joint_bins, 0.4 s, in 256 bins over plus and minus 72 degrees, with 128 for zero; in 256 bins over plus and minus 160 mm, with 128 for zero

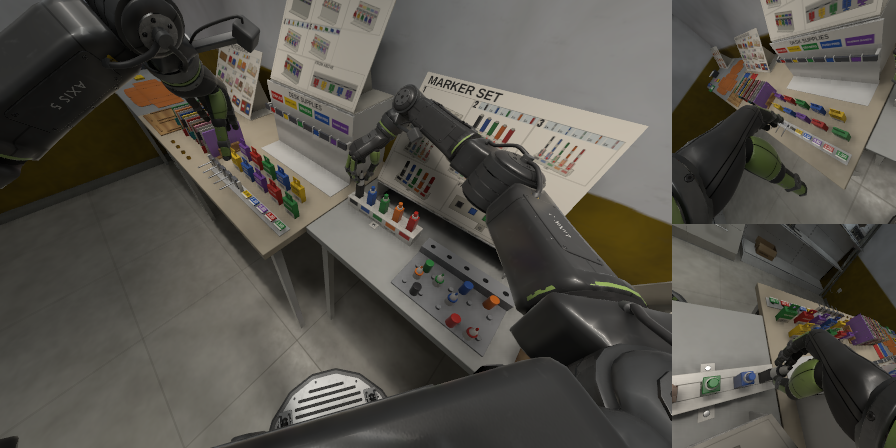R joints 83 28 -70 41 109 -85 -75, 615 -209 110, 0 0 -100, 7 100 0, 13, tips 15 33 124, 24 60 125, 6 61 126, -10 40 59, -21 40 54. L joints 100 28 -70 91 -114 96 -123, 555 99 300, 0 0 -100, -100 0 0, 96, tips 15 12 123, 21 -106 124, 4 -106 125, -13 -107 122, -28 -104 102. Torso joints 378. Base. Camera 101 -17 523, 64 -14 -76, -22 -98 0

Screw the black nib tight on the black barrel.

127 151 116 176 110 168 207 0 128 130 127 127 127 128 128 127 127 128 129 127 128 129 127 128 128 128 128 128 128 128 255 128 128 128 128 128 128 128 128 128 128 128 128 128 128 128 128 128 128 128
